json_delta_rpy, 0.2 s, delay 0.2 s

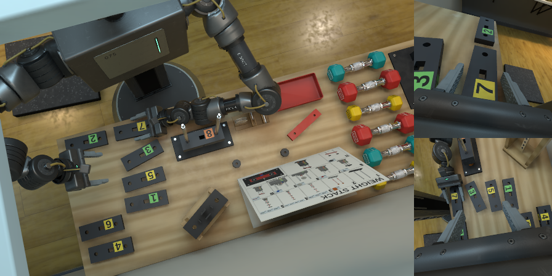R 396 -236 284, 8 50 -86, 99 -16 0, 72. L 254 -117 20, -19 -89 -41, -98 21 0, 72. Base. Camera 620 11 1311, -16 8 -98, 42 91 0

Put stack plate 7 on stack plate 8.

{"right": {"grip": 0.66}, "left": {"position": {"x": 0.0, "y": -0.1, "z": -0.7}, "rotation": {"roll": 0.0, "pitch": 0.0, "yaw": 0.3}}}
